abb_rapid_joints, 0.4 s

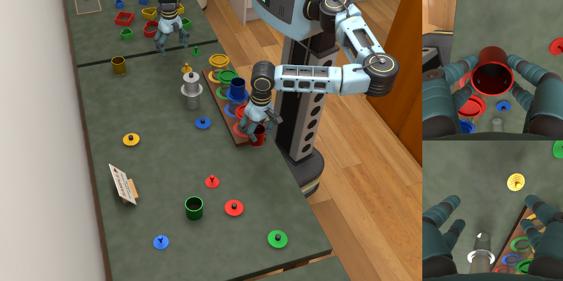R joints 97 58 -105 119 -91 80 59, 413 -208 144, -1 1 -100, -100 -2 1, 80, tips 19 -48 131, 19 48 131, -19 48 131, -19 -48 131. L joints 73 77 -80 119 -97 86 45, 404 314 137, 0 0 -100, 100 5 0, 33, tips 19 24 130, 19 -25 131, -19 -26 131, -19 25 131. Torso joints 715. Base. Camera 1029 1016 1128, -36 -56 -74, -84 54 0
T_ROB_R: MoveAbsJ [97.1,58.5,-105.0,118.6,-90.5,80.1,58.7], vmax, fine, tool0;
T_ROB_R: g_MoveTo 80.3;
T_ROB_R: Set_thumb [18.9,-48.4,131.0];
T_ROB_R: Set_index [18.6,48.1,130.8];
T_ROB_R: Set_middle [-18.6,48.0,131.2];
T_ROB_R: Set_ring [-18.6,-47.9,131.2];
T_ROB_L: MoveAbsJ [73.1,76.7,-80.0,119.1,-96.7,86.0,45.1], vmax, fine, tool0;
T_ROB_L: g_MoveTo 32.6;
T_ROB_L: Set_thumb [18.9,24.0,130.3];
T_ROB_L: Set_index [18.6,-24.7,130.7];
T_ROB_L: Set_middle [-18.6,-25.5,130.9];
T_ROB_L: Set_ring [-18.6,24.6,130.8];
Set_torso [715.1];
Set_base [0.0,0.0,0.0];

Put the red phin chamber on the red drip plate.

T_ROB_R: MoveAbsJ [94.1,56.4,-104.1,95.6,-88.8,78.9,33.8], vmax, fine, tool0;
T_ROB_R: g_MoveTo 81.1;
T_ROB_R: Set_thumb [18.8,-48.6,130.9];
T_ROB_R: Set_index [18.6,48.5,130.8];
T_ROB_R: Set_middle [-18.6,48.3,131.2];
T_ROB_R: Set_ring [-18.6,-48.3,131.2];
T_ROB_L: MoveAbsJ [75.4,72.3,-77.5,126.4,-94.2,91.4,54.8], vmax, fine, tool0;
T_ROB_L: g_MoveTo 17.6;
T_ROB_L: Set_thumb [18.6,12.2,126.8];
T_ROB_L: Set_index [18.6,-6.5,124.8];
T_ROB_L: Set_middle [-18.6,-6.2,124.9];
T_ROB_L: Set_ring [-18.6,5.7,124.9];
Set_base [0.1,0.2,0.0];
